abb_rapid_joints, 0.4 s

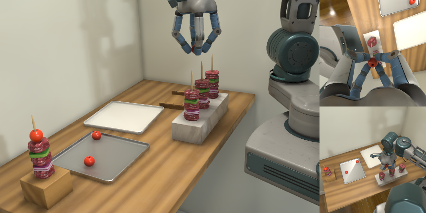R joints 36 -85 -12 105 0 87 90, 370 109 266, 0 0 -100, 76 -65 0, 25, tips 0 -22 157, 22 0 157, 0 22 158, -22 0 157. Torso joints 509. Base. Camera -252 828 507, 68 -62 -40, -69 -72 -5
MoveAbsJ [35.6,-85.1,-11.7,104.7,0.0,87.1,90.5], vmax, fine, tool0;
g_MoveTo 24.8;
Set_thumb [0.0,-22.2,157.1];
Set_index [22.3,0.0,156.9];
Set_middle [0.0,21.6,157.8];
Set_ring [-21.5,0.0,157.5];
Set_torso [509.4];
Set_base [0.0,0.0,0.0];

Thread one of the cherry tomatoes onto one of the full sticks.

MoveAbsJ [33.4,-86.8,-9.6,108.1,-0.5,81.6,94.8], vmax, fine, tool0;
g_MoveTo 10.0;
Set_thumb [0.0,-19.5,155.7];
Set_index [17.3,-1.0,155.9];
Set_middle [0.0,14.6,154.8];
Set_ring [-15.6,0.0,155.2];
Set_base [0.3,0.0,0.0];
